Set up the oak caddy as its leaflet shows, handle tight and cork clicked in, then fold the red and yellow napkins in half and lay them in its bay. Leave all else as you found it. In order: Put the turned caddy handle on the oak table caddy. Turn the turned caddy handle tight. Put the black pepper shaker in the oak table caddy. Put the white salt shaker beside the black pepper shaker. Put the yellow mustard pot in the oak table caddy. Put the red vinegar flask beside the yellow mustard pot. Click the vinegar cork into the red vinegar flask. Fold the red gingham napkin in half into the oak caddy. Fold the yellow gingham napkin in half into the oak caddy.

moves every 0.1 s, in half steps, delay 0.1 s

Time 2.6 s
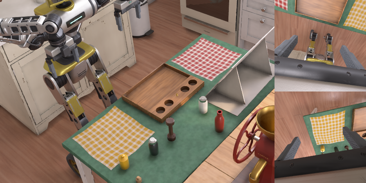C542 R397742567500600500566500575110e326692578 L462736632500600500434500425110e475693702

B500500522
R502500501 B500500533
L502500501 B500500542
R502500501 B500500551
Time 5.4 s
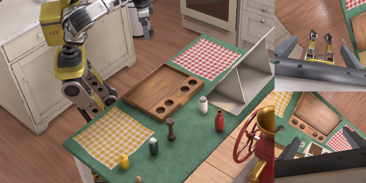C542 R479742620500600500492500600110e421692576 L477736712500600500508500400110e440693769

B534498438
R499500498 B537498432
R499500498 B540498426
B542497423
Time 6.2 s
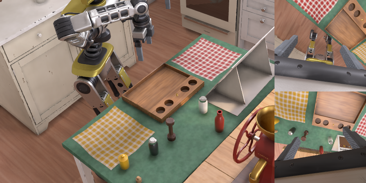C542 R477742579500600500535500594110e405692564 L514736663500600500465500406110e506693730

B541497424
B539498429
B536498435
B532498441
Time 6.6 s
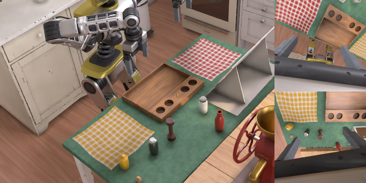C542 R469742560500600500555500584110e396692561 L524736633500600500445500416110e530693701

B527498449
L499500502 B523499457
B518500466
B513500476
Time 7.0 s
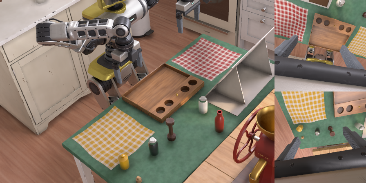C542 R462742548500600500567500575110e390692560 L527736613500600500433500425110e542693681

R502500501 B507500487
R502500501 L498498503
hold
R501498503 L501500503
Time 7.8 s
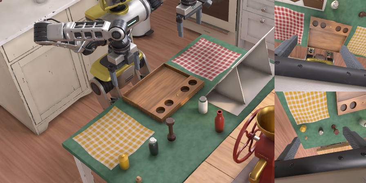C542 R460742546500600500569500572110e390692560 L527736609500600500431500428110e544694678

E505502
E525508
E549516
E565521
E558519
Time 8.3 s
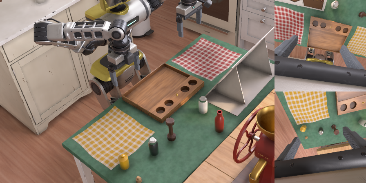C542 R460742546500600500569500572110e390692560 L527736609500600500431500428110e544694678

hold
hold
hold
hold
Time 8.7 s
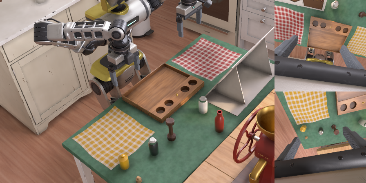C542 R460742546500600500569500572110e390692560 L527736609500600500431500428110e544694678

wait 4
R497500497
R493498493500504497500
R488496487500506494500
R481494483502508493500e474508505
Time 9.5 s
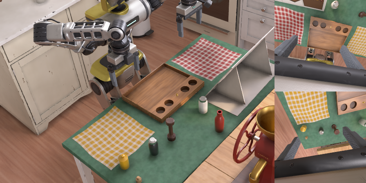C542 R459742545501600500570499571110e388693560 L528736609500600500431500428110e544694678

R476494478500510492500e469508508
R474496475500512489500e463514508
R468498472502512487500e457522505
R465498470505514485500e455528505
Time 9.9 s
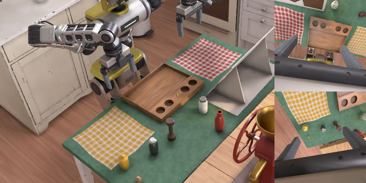C542 R454741540509600500575493565110e380697561 L527736609500600500431500428110e544694678

R462502469506514483500e452532505
R462506469506514480500e449540505
R462512469506514480500e450548503
R467518471509514480500e455554502
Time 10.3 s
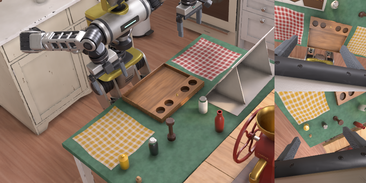C542 R446741533523597503580479556110e369706562 L527736609500600500431500428110e544693678

R474524475512510478500e459562498
R483528480510508476500e465568495
R493534484512506475500e472574491
R506538489513502476500
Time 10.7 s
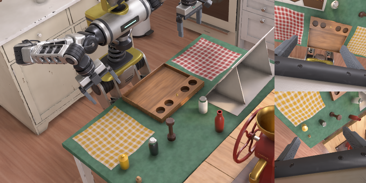C542 R441747528540591508579461548110e361721561 L527736609500600500431500428110e544694678

R521540493513496476500
R535540499513492476500e509574475
R549536508513490479500e519578471
R562534516512486480500e532574467
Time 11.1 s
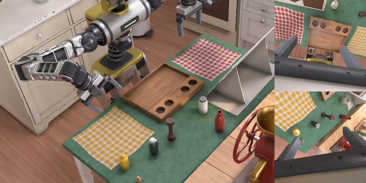C542 R446755527555581519568443546110e362737556 L527736609500600500431500428110e544694678

R569536517510484485500e546572461
R575540517509482492500e555552462
R576544519508482500500e563536462
R573546521506482506500e570526463
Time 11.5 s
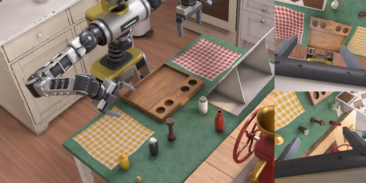C542 R462763531559574533557433549110e374749548 L527736609500600500431500428110e544694678

R572546523503480511500e577520465
R570540524497478514500e581502466
R569534528491478517500e578492472
R563528528487480518500e580484476
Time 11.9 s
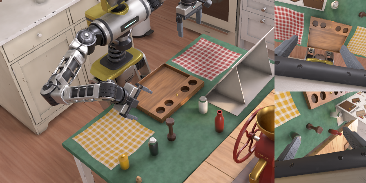C542 R477773536546579541554438557110e391751540 L527736609500600500431500428110e544693678

R556524524484480518500e574476482
R551518518481482518500e572468486
R544514514478484518500e571466490
R537508509477486519500e564460494
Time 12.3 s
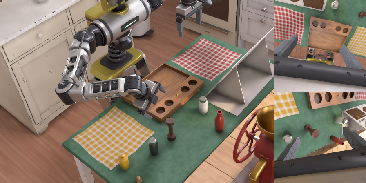C542 R489778541528589536552454572110e407745537 L527736609500600500431500428110e544694678

R531504504476486518500e558454500 Le499498499
R526500498474488516500e555454503
R519498493474492516500e547460505
R514496492476494515500e538460508
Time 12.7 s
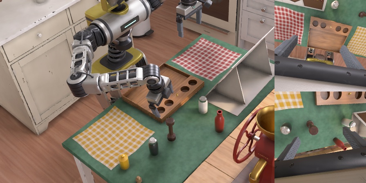C542 R496778541513597521550475583110e419735538 L527736609500600500431500428110e544693678

R512494489479494512500e534462509
R512490489481496509500e528468509
R507490490483496508500e521476508
R504494490487498507500e515478507
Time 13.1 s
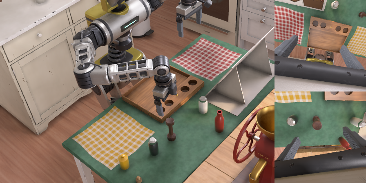C542 R498777539503600506548493587110e425728540 L527736609500600500431500428110e543693678

R503496492491498505500
R502496496
R500498500497500500500
hold
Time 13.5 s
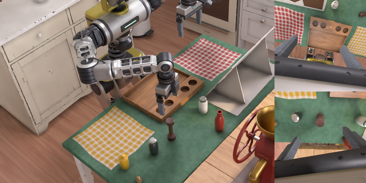C542 R499776538500600500547500588110e427726540 L527736609500600500431500428110e543693678

R500500500500500500500
hold
R500502500500500500460 L501502501500500500460
R500518500500500500460 L505508511500492500460
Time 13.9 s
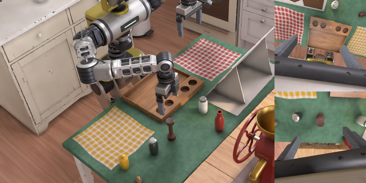C542 R499776538500600500547500588109e427726540 L527736609500600500431500428105e544694678

R500540500501500501469 L511514523500482500475
R500562500 L516522534500472500500
R500574500 L520528541500466500500
R500566500 L522530546500464500500
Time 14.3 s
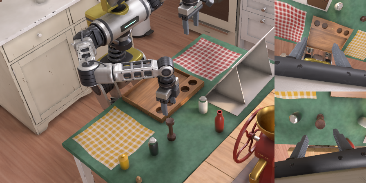C542 R499786538499600501547500588064e427731539 L530740614500600500443500418064e546695686

R501548501 L523528547500462500500
R499526501 L523528547500462500500
R499510501 L522530549500462500500e506510552
L522530549500464500500
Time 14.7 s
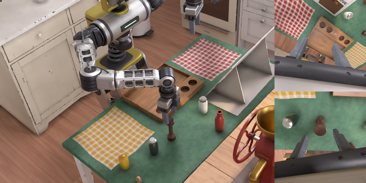C542 R499795538500600500547500588064e427734539 L535746625500600500468500405064e549698697

L522530546500464500500
L522530546501464501500
L522530546501464501500
L523530547500462500500
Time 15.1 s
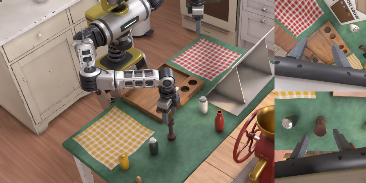C542 R499795538500600501547500588064e427734539 L540753635500600500495500400064e550703708

L523528547500462500500e497522549
L523528547501464499500
L520530547501464499500
L522530546500464500500e505548545
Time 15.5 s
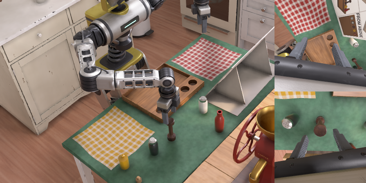C542 R498795538500600501547500588064e427734539 L545759645500600500523500403064e550709718

L523530547500464500500e505554545
L523530547500462500500
R500500500 L522530546501462499500
L522530546501464499500
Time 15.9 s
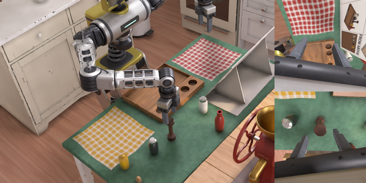C542 R499795538500600501547500588064e427734539 L549766655500600499550499413064e550720728

L523530547500464500500
L522530549500462500500
L522530549501462501500
L522530546501464501500
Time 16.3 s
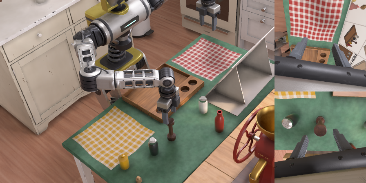C542 R499795538500600501547500588064e427734539 L554772665500600499572500430064e546732737

L522530546501466499500
L518524539501470499500
L512518527500478500500
L508510514500488500500
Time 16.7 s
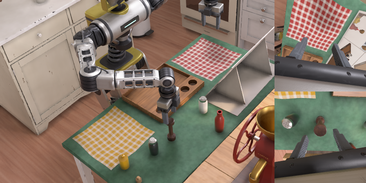C542 R499795538500600500547500588064e427734539 L558778674500600500586500450064e542741743

hold
hold
hold
R500524500
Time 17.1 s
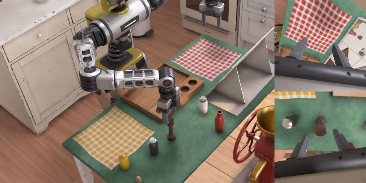C542 R499795538500600500547500588064e427734539 L559779676500600500588500452064e542742743

R500546500499500499500
R500554500 L500500500
R500546500
R500528500
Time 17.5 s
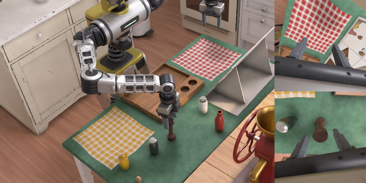C542 R499805538500600500547500588064e427739539 L559779676500600500588500452064e542742744

hold
hold
hold
R500500500500500500464
hold
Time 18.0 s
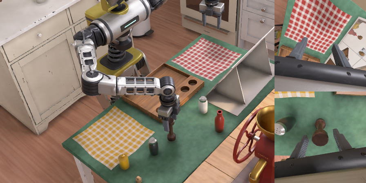C542 R499806538500600500547500588055e427739539 L559779676500600500588500452064e542742744

hold
hold
R501486504
R503462511500498500500
